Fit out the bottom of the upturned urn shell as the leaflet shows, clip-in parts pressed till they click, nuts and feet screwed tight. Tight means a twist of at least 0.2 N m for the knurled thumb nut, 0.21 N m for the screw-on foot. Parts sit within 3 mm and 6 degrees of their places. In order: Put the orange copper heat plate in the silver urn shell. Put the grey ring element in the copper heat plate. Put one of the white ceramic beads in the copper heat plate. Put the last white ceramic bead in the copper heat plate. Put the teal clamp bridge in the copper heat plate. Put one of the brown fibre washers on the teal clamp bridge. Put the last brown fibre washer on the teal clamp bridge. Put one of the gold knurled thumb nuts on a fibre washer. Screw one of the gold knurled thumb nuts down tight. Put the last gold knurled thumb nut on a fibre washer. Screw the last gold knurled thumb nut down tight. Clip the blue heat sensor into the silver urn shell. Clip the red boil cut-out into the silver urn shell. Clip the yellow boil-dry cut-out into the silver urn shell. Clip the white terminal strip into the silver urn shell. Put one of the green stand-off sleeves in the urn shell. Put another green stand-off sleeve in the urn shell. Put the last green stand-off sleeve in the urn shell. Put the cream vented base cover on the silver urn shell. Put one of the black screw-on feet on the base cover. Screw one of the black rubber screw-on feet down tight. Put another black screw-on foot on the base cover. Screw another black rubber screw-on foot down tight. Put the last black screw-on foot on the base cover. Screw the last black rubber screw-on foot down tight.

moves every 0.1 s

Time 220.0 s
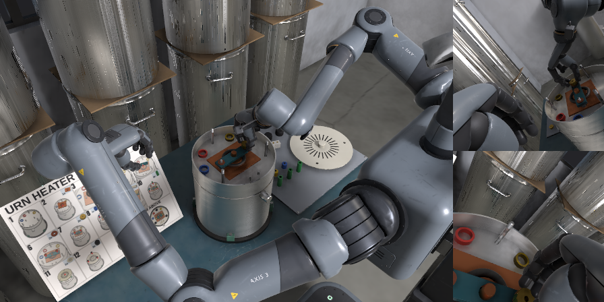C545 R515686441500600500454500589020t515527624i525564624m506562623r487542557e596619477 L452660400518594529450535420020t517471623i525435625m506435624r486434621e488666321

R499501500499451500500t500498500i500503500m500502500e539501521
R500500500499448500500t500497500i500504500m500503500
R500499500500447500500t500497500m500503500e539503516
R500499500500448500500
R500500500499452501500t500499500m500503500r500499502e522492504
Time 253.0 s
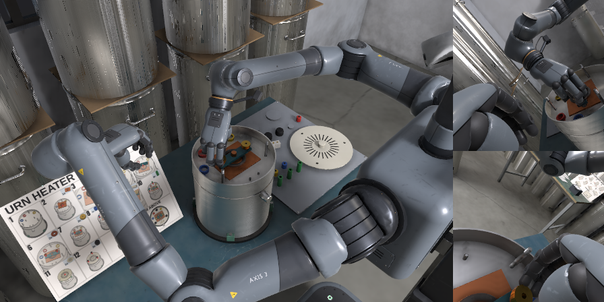C545 R497686426500600500459501409018t515529623i525564624m506562623r487540560e587639474 L452660401519594529450535420020t517471623i525435625m506435624r486434621e488667321

R502500498500552500500i500498500e531470521
R501500497500546501500t503509498i500496499m500499500r500501498
R501499496500541501500
R500499496500540501500t504509498m500499500r500501499e507471498
R500500497500540501500t504510498r500501499e500478495
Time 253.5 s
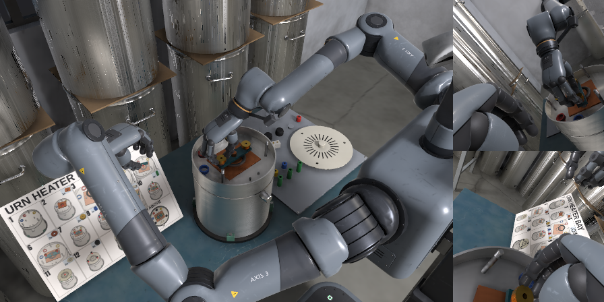C545 R498686426501600500405501469017t515529623i525564624m506561623r487541558e598624480 L452660401518594529450535420020t517471623i525435625m506435624r486434621e488667321

R500499497500541500500t505510498i500497500r500501499
R499500496500545500500r500501499
R499500497501551501500r500501499
R498499497502554501500e470493475
R497499497502555501500
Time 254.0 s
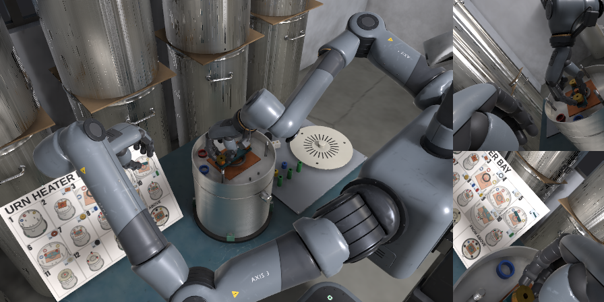C545 R498686426501600499418501557017t515529623i525564624m506561623r486543556e589621473 L453660401518594529450534420020t517471623i525435625m506435624r486434621e488667321

R497499498502556501500e464497464
R497499498501555501500t504509498
R497499498502534501500t502504499i500498499
R497499499502504501500t500499500i500500499m500499500
R498499500501478501500i500501500m500500499
